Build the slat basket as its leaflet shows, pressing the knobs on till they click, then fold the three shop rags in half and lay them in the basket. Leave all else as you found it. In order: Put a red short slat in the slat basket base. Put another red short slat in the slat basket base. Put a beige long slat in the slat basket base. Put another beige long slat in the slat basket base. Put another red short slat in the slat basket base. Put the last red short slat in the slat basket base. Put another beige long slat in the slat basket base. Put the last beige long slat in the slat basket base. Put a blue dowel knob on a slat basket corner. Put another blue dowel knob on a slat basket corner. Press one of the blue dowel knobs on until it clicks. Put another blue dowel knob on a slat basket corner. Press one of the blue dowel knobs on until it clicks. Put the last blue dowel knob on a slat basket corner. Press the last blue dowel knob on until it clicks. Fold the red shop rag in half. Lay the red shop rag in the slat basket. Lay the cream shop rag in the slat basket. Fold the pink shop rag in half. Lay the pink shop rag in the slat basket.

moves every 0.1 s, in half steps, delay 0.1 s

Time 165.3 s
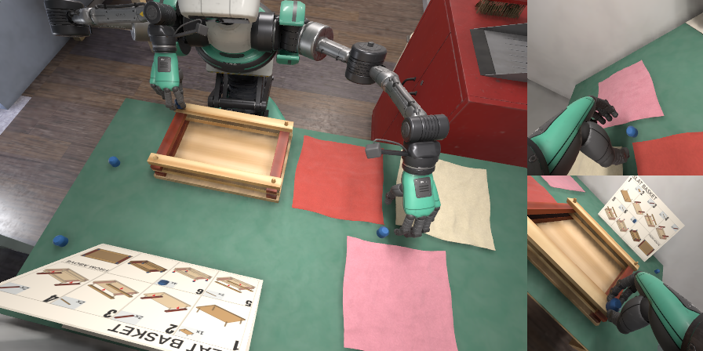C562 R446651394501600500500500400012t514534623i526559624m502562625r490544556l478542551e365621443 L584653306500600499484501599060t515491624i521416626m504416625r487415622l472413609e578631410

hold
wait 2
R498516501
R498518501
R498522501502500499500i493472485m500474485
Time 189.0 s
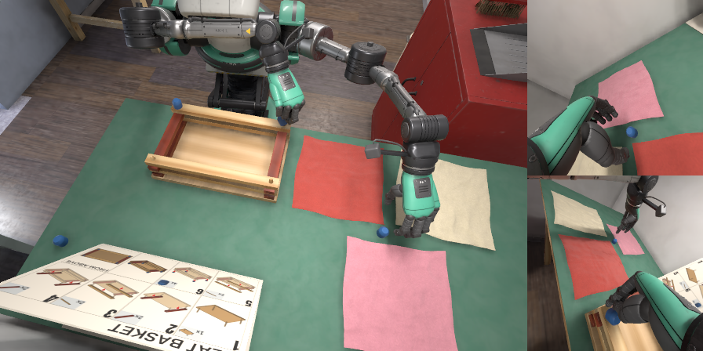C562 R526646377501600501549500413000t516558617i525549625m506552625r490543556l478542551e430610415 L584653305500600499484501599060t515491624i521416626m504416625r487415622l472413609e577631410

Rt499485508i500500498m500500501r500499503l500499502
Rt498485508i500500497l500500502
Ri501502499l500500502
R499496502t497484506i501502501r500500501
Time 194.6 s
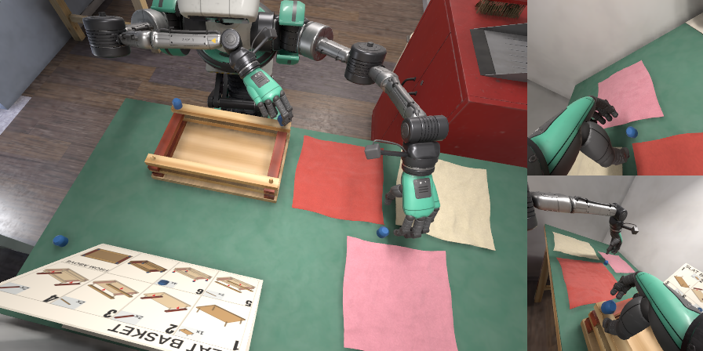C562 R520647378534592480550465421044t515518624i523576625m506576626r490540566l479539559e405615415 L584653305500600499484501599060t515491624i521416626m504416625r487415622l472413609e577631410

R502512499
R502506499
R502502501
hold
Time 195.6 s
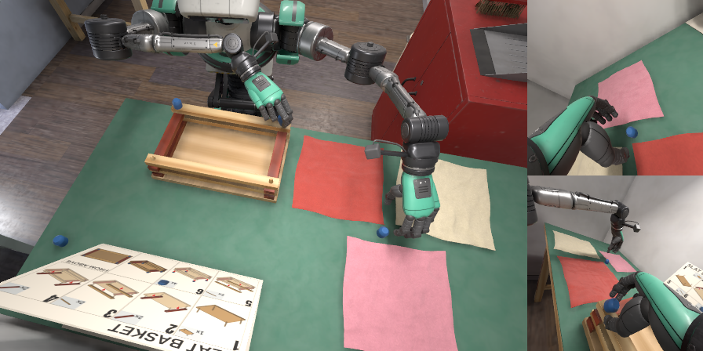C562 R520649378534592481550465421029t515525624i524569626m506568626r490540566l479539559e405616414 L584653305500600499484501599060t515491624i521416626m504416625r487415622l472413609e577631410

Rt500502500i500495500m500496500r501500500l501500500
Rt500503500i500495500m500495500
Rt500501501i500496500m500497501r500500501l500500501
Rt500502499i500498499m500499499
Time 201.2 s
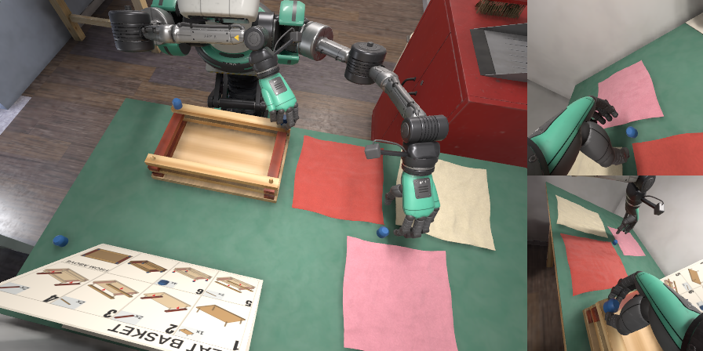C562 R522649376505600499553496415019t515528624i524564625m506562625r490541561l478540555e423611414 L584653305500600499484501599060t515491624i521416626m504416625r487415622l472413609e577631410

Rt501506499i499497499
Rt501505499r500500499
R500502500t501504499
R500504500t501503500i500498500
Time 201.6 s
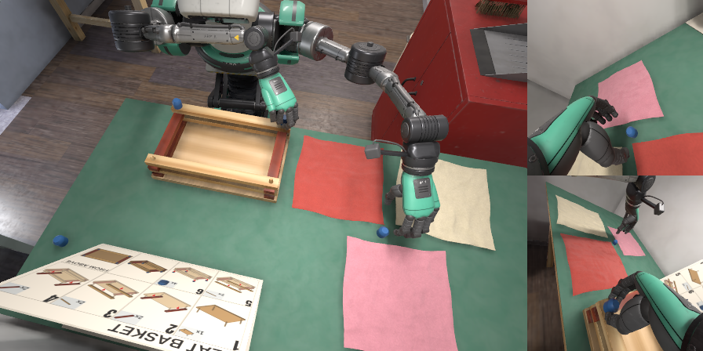C562 R522649376505600499553496415019t515529624i524564625m506562625r490541561l478540556e423611414 L584653305500600499484501599060t515491624i521416626m504416625r487415622l472413609e577631410

R500506500r500500501
hold
Rt500503499m500500499l501499501
Ri500499500m500501500r500500501
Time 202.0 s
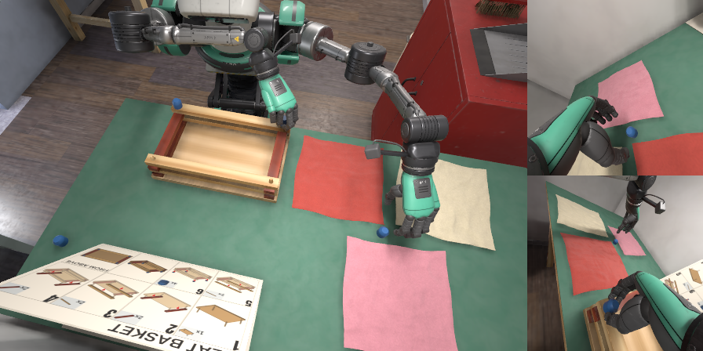C562 R522650376505600499553496415020t516528625i524563626m506562625r490541562l478540556e422611414 L584653305500600499484501599060t515491624i521416626m504416625r487415622l472413609e577631410

Rr500500501
Rt500502499r500500502l500500501
R500504500t500502500
hold
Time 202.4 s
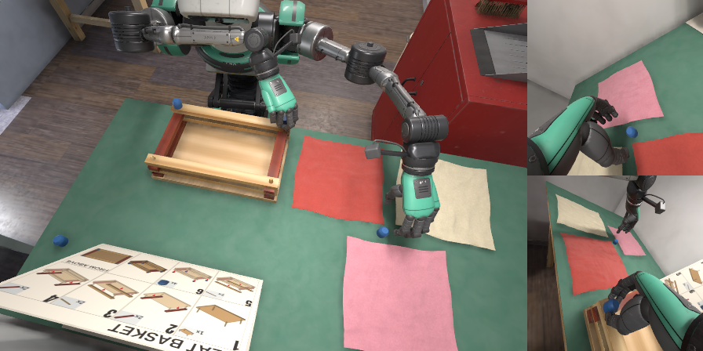C562 R522650376505600499553496415020t515528624i524564626m506563625r490541563l479539557e422611414 L584653305500600499484501599060t515491624i521416626m504416625r487415622l472413609e577631410

hold
hold
R499502502
R499506502
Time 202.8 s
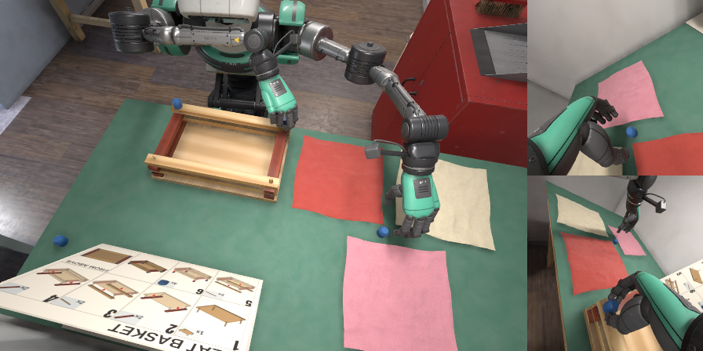C562 R522650376505600499553496415021t515527625i524563626m506563625r490541564l479540557e422612414 L584653305500600499484501599060t515491624i521416626m504416625r487415622l472413609e577631410

hold
hold
Rl500500501
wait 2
R500502500
R500504500
hold
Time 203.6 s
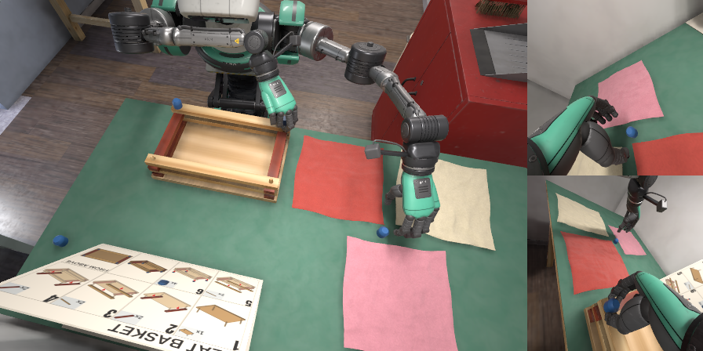C562 R522651376506600499553496415020t515528625i524564626m506563625r490541564l478540558e422612414 L584653305500600499484501599060t515491624i521416626m504416625r487415622l472413609e577631410

hold
R500506500
R500508500
R500510500
hold
hold
R501512498
R501514498
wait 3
R501512498
R500508500
R500502500
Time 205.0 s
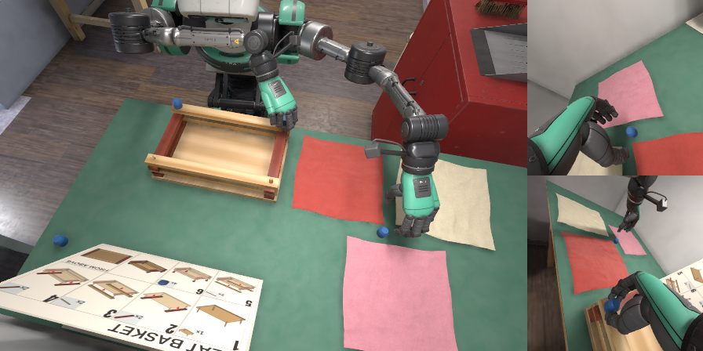C562 R522651376506600499553496415020t515528625i524564626m506563625r490541564l478540558e422612414 L584653306500600499484501599060t515491624i521416626m504416625r487415622l472413609e577631410

R501498498
R502494499
R502492501
R499490502
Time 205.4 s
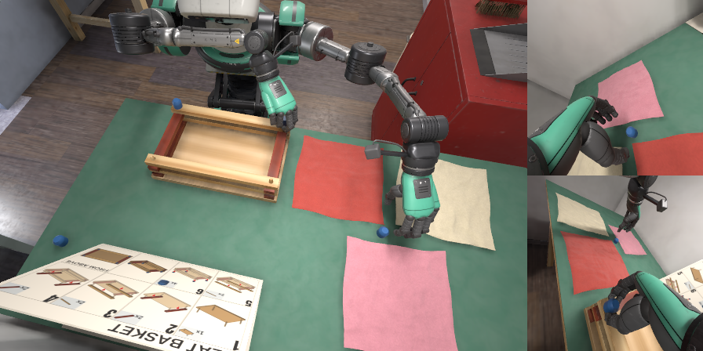C562 R522651376505600499553497415021t515527625i524563626m506563625r490541564l478540558e422612414 L584653305500600499484501599060t515491624i521416626m504416625r487415622l472413609e577631410

R500492500
hold
hold
hold
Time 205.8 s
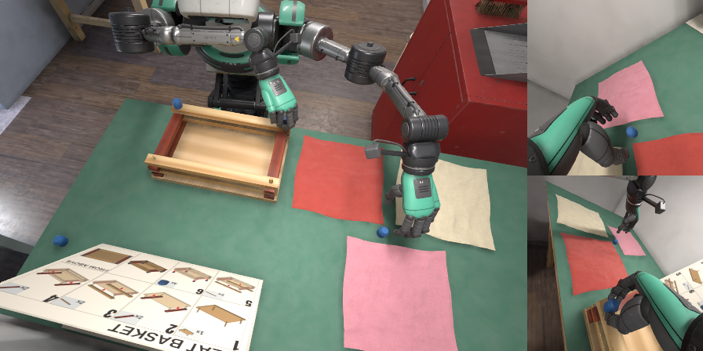C562 R522649376505600499553496415020t515528625i524564626m506563625r490541564l478540558e423612414 L584653305500600499484501599060t515491624i521416626m504416625r487415622l472413609e577630410

Rt500501500
Rt501500500i500499500
Rt500499500i500501500m500501500
Rt500498500i500502500m500502500
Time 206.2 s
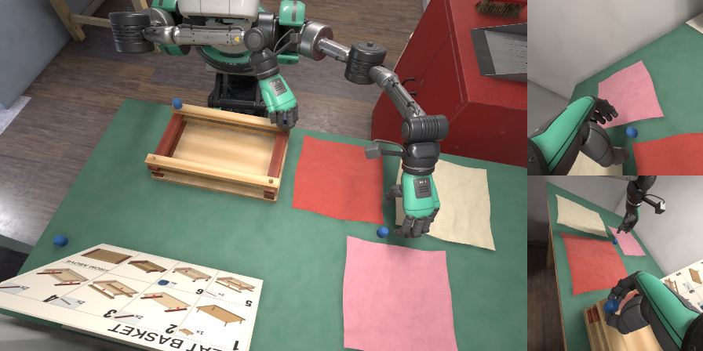C562 R522649376505600499553496415021t515527625i524563626m506563625r490541564l478540558e423612414 L584653305500600499484501599060t515491624i521416626m504416625r487415622l472413609e577630410

Rt500498500i500503500m500503500
Rt500497500i500504500m500504500
Ri500505500m500504500r500500501
Rt500499499i500503499l500500501
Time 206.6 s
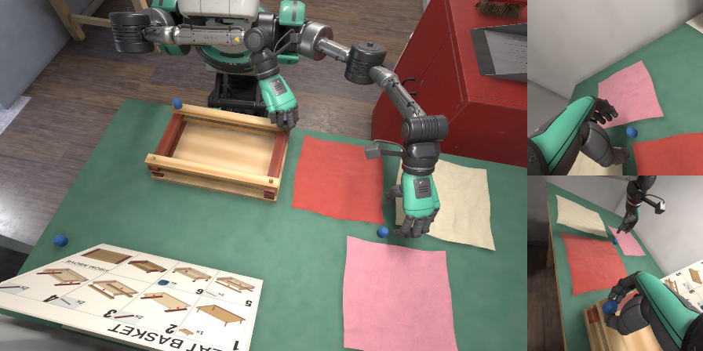C562 R522649376505600499553496415026t515525625i524567626m506566625r490541564l478540558e423612414 L584653305500600499484501599060t515491624i521416626m504416625r487415622l472413609e577630410

Rr500499501
Rt500501500r500499501
Rt500501500
Ri500499500
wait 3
R499498502t501511498i499497500m500495499r500500499l501500499
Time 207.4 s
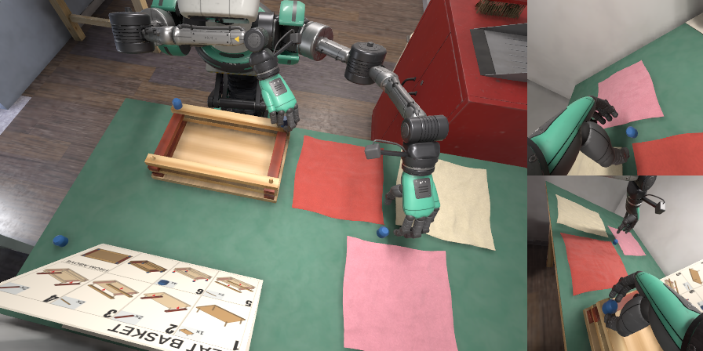C562 R522649376505600499553496415029t515525624i524568625m506568625r490540566l478540559e423612414 L584653305500600499484501599060t515491624i521416626m504416625r487415622l472413609e577631410

Rt500502500i500499500m500498500r500500501l501500500
Rt501508498i499497499m500496499r499500500
Rt502520493i499491497m499492496r500501498l500500498
Rt503530488i498486496m499487494r500500497
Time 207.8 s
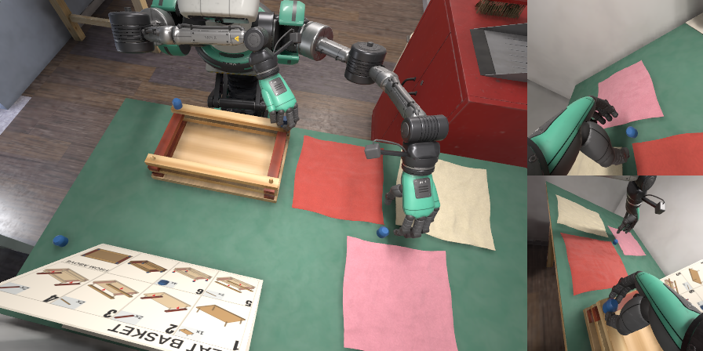C562 R522649376505600499553496415021t515529624i523566624m506565624r490540566l479540559e422612414 L584653305500600499484501599060t515491624i521416626m504416625r487415622l472413609e577631410

Rt504536483i498483494m499485493r500500497
Ri498483494m500488495r500500497l501501498
R501498498t505536483i497481494m500486495r500500497l501501498
Rr500500497l501501498
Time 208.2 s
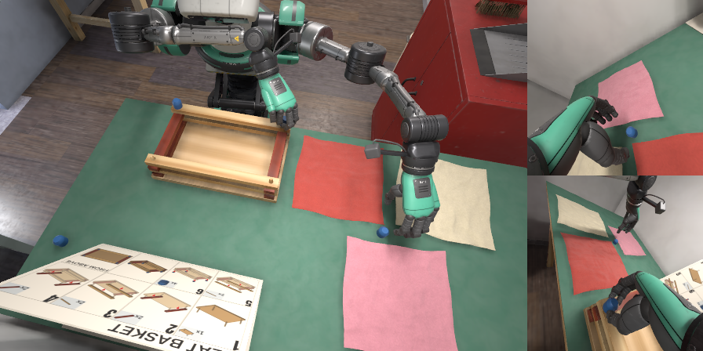C562 R522649376505600499553496415016t514532623i524565624m506561623r490540562l479540556e422612414 L584653305500600499484501599060t515491624i521416626m504416625r487415622l472413609e577631410

Ri497481493m499486494r500500497l500500498
Rl500500498
Rt506536482i498480492r500501497l500500498
hold
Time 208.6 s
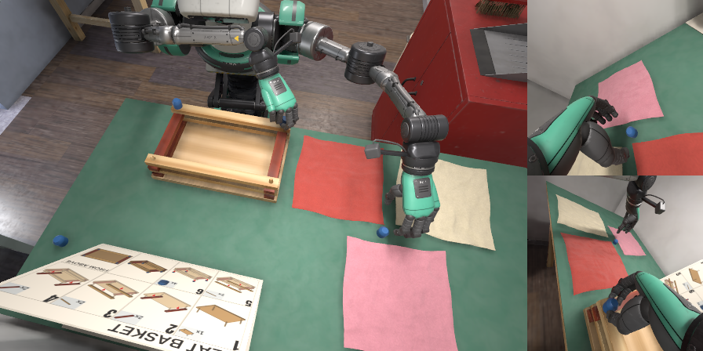C562 R522649376505600499553496415015t514532623i524565625m505560623r490540559l479541553e422612414 L584653305500600499484501599060t515491624i521416626m504416625r487415622l472413609e577631410

Rl500501498
hold
R502500501t506535483i495481493m501489495r499501499
R502502501
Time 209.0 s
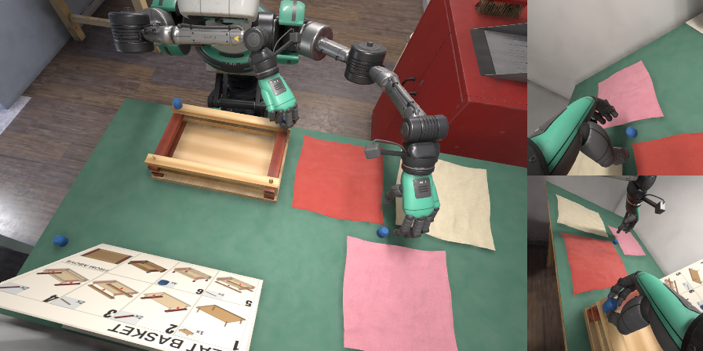C562 R522649376505600499553496415014t514533623i526564625m505559623r490541557l478542551e422612414 L584653305500600499484501599060t515491624i521416626m504416625r487415622l472413609e577631410

R501502502t506533484m501490495r499502499
R501502502
Rt506532485i497481493
hold
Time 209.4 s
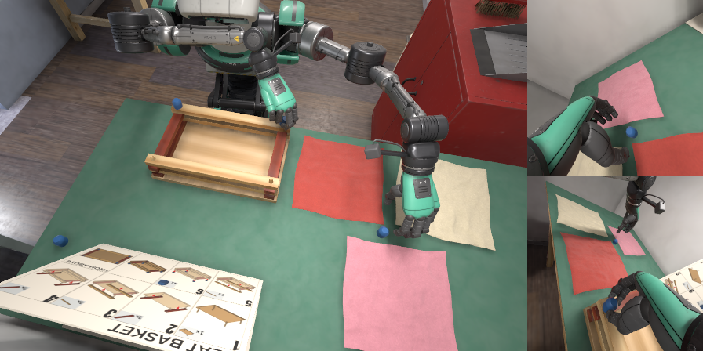C562 R522649376505600499553496415015t515533623i524565625m506560623r490543556l478542551e422612414 L584653305500600499484501599060t515491624i521416626m504416625r487415622l472413609e577631410

hold
R501506502
R501508502
hold
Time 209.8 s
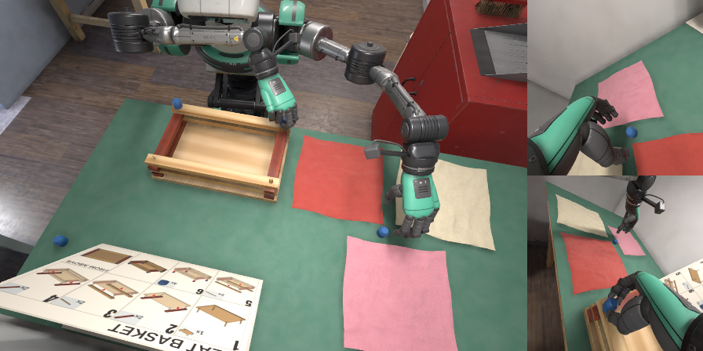C562 R522650376506600499553496415015t515533623i525565625m506560623r490543556l478542551e422612414 L584653305500600499484501599060t515491624i521416626m504416625r487415622l472413609e577631410

hold
R502510501
R501514502
hold
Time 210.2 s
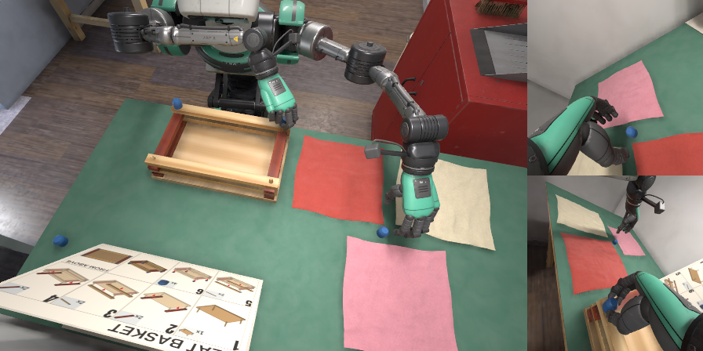C562 R522650376506600498553496415015t515533623i525564625m506560623r490543556l478542551e422612414 L584653305500600499484501599060t515491624i521416626m504416625r487415622l472413609e577631410

hold
R506506502t509531486m499490496
hold
hold
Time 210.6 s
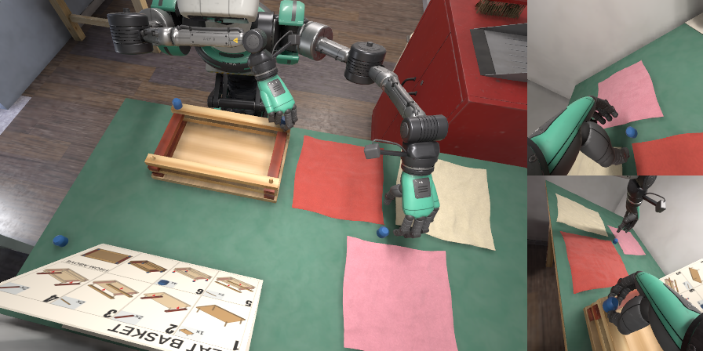C562 R521651376506600498553496415013t513534623i525564625m506559623r490543556l478542551e422612414 L584653305500600499484501599060t515491624i521416626m504416625r487415622l472413609e577631410

R506510502
R506512502t510529487m500494498
hold
R506512502t510527488m500495498
hold
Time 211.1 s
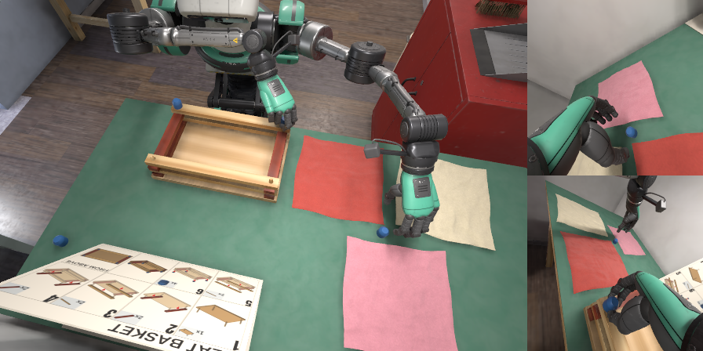C562 R521651376506600498553495415012t513534623i525564625m505558623r490543556l478542551e422612414 L584653305500600499484501599060t515491624i521416626m504416625r487415622l472413609e577630410

Rt510526489m501496498
Rt508520492i497487495m501497498
R506508502t503507498i498495499m500499500
R506506502t499500500i500501500m499500500
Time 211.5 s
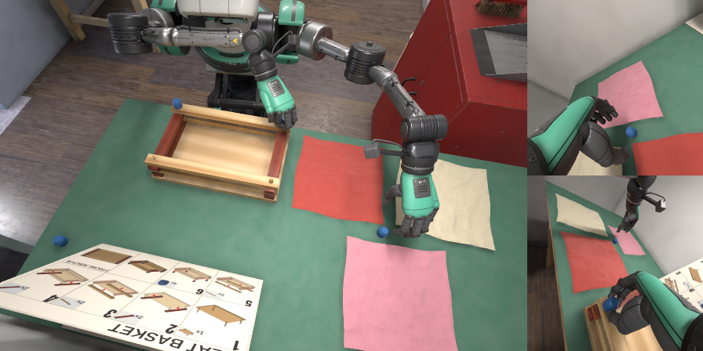C562 R521651376506600498553495415013t514533623i525564625m506558622r490543556l478542551e422612414 L584653305500600499484501599060t515491624i521416626m504416625r487415622l472413609e577631410

R506502500e505494504
R506498500
hold
Rt504500501i499501501m502505503r500497510l501497509
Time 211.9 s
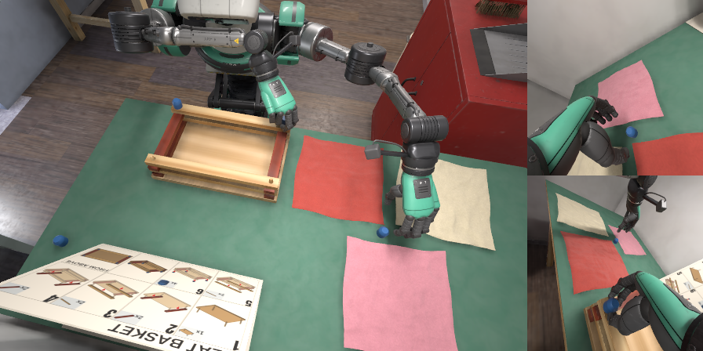C562 R522651376505600499553496415017t511530623i525565625m505558623r490543556l478542551e422612414 L584653305500600499484501599060t515491624i521416626m504416625r487415622l472413609e577631410

Rt504505500i498499500m501503502r500498509l501497508
Rt504508499i498498500m501501501r500499504l500499503
Rt503507498r500501497l500501498
Rt503507499r500500497
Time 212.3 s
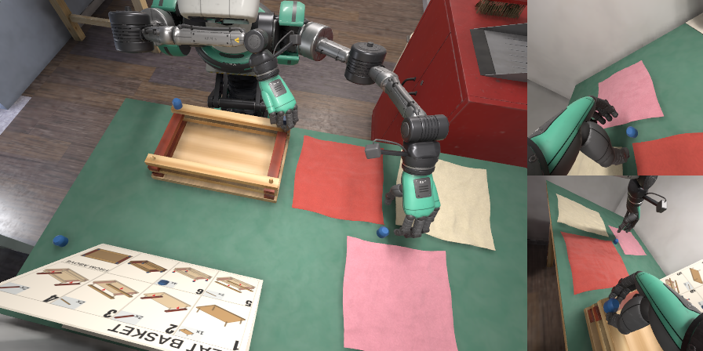C562 R522651376505600499553496415018t513530624i523564625m506561625r490541563l478539557e422611414 L584653305500600499484501599060t515491624i521416626m504416625r487415622l472413609e577631410

Rt502505499r500501498l501501498
hold
R500500500t502504499
Ri501500500r500500501
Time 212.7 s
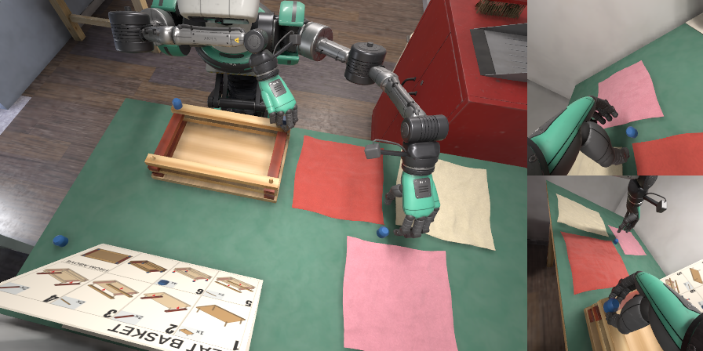C562 R522651376505600499553496415018t513530624i523564625m506561625r490542560l479540555e422611414 L584653305500600499484501599060t515491624i521416626m504416625r487415622l472413609e577631410

R500498500t501503499m501500500l500499501
R500496500r500499502l500499502
R500494500
R502492501t501505499i499499499m499499499
